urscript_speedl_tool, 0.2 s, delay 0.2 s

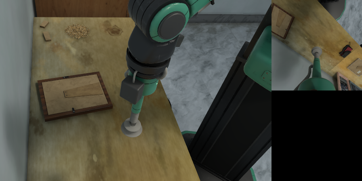R 58 459 330, 0 100 0, 85 0 -53, 40. Camera 732, 10 72 69, 99 -14 0

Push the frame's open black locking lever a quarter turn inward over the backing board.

speedl(in_tool([0.100, -0.170, 0.057, 0.29, -0.24, -0.07]), a=5)
rq_move(0)
